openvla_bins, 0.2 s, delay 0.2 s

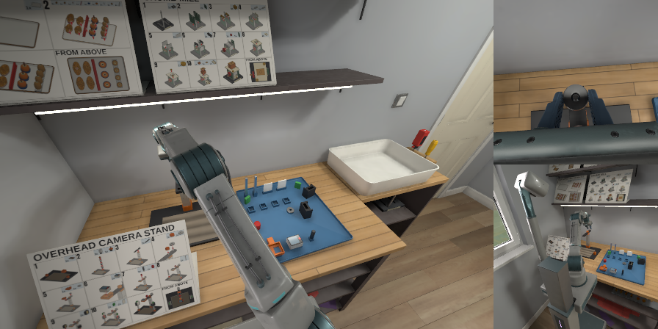R -317 -16 879, -14 41 90, 96 -16 23, 36. Base. Camera 775, 0 -81 -59

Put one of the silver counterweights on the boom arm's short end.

129 130 130 128 128 128 60 128 128 128
